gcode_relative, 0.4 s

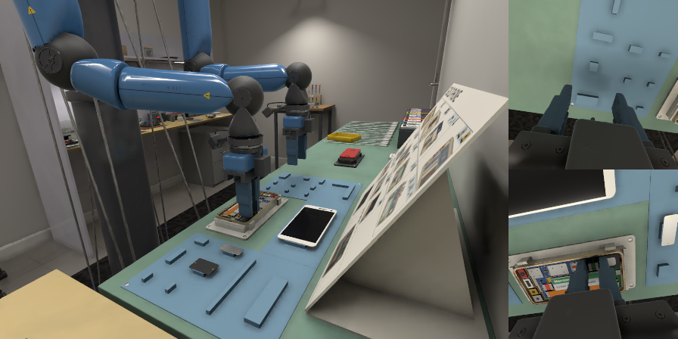R 387 -50 33, 0 0 -100, 1 -100 0, 18. L 380 236 67, 0 0 -100, 0 -100 0, 59. Base. Camera 666 -489 282, -49 82 -30, 86 50 -4

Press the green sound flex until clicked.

T1 G91 G1 X-4.3 Y-0.3 Z4.8 A0.0 B0.0 C0.0 S0.4
